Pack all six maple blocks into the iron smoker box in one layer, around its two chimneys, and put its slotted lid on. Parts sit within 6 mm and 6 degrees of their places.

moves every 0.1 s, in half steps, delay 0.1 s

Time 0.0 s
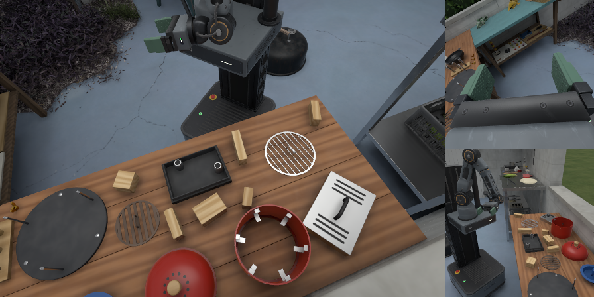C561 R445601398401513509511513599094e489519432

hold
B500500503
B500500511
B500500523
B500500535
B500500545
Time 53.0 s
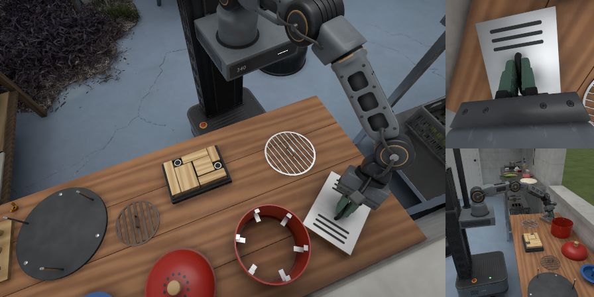C561 R570654286467583454419500558010e546580376

R501450499
R500420500499500499500
R497402500496500499500
R484390501493502496500
R469390503492504494500
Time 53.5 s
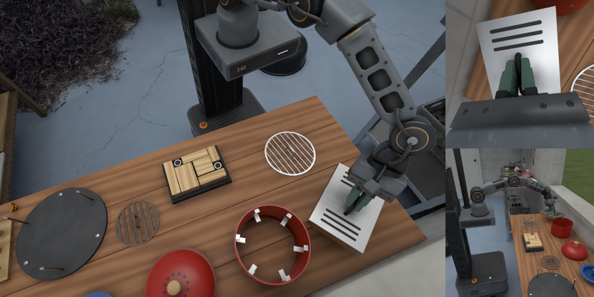C561 R569632286469582452419503558010e544564379

R448396504492508497500
R428406506492512497500
R411426509494514497500
R398442511496516499500
R390460510497518500500
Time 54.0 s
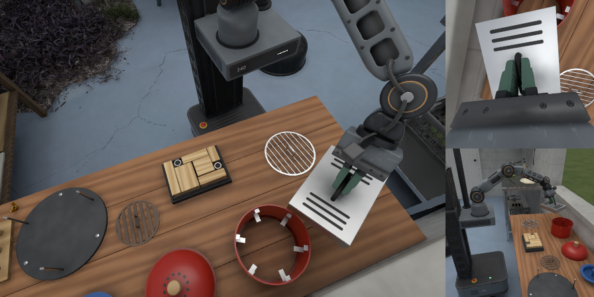C561 R547610288466580450426510567010e532544387

R385478512497518500500
R383494512499520501500
R383506512500522500500
R384518510501522501500
R385528509501520501500
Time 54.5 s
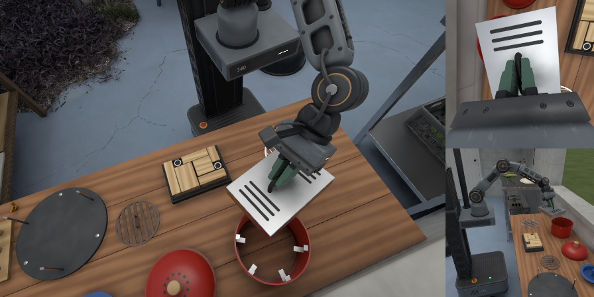C561 R515609292457579457440510579010e519537389

R388538509503520500500
R392546510504520501500
R399556512506520500500
R404564513506518500500
R418566519508516500500
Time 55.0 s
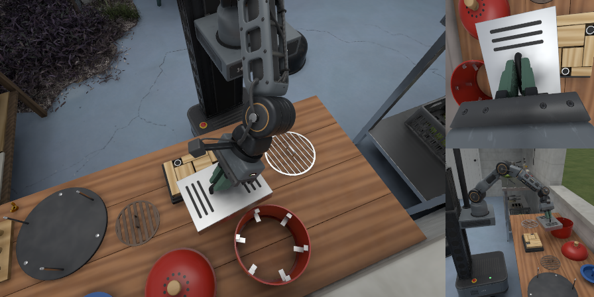C561 R485624294450581469456507590010e508542383

R433566526508514500500
R455552528508510500500
R476534527508504500500
R491516517
R499504504
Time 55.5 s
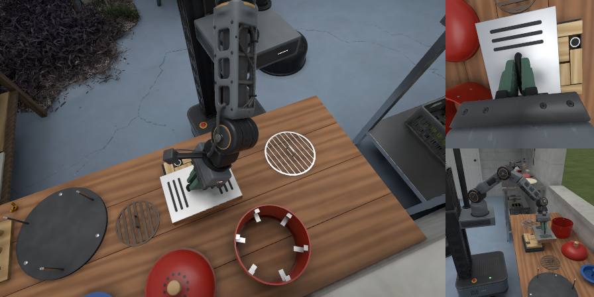C561 R474636300448583479463500593010e504546379

hold
hold
R493498521
R484500544500502500500
R475502561
R474508565
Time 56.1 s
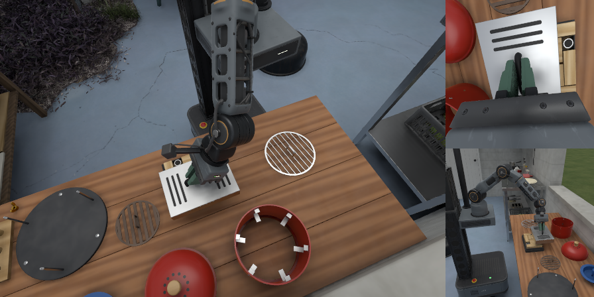C561 R472637305448583479463500593010e503543381

R478514558
R486518542
R491520523
R496522510
R500526503
